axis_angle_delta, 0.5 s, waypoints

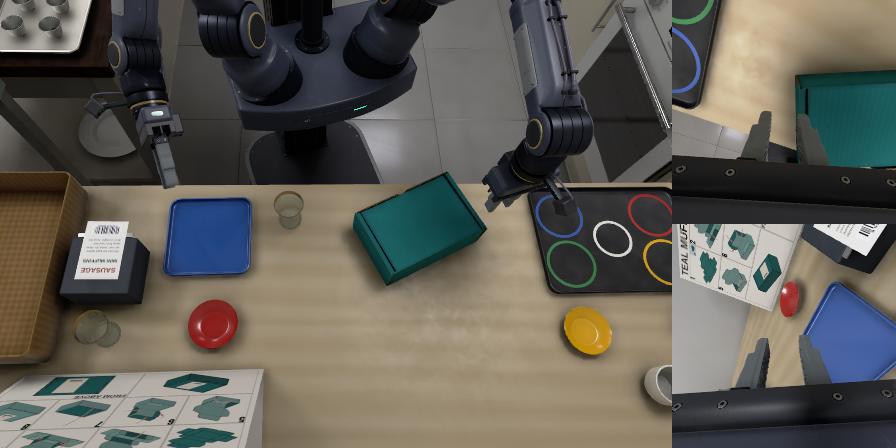R 368 -394 156, 89 -3 -46, -45 -30 -84, 30. L 579 177 127, 0 -1 -100, 1 -100 1, 26. Base. Camera 834 -274 875, -37 17 -91, 32 94 5

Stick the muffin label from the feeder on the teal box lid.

right position: -5.7 -11.8 -5.1; rotation: 0.54 -0.17 -0.82 29.8
left position: 0.7 1.6 -0.3; rotation: 0.05 -0.05 1.00 8.5
base: 0.0 0.0 0.0
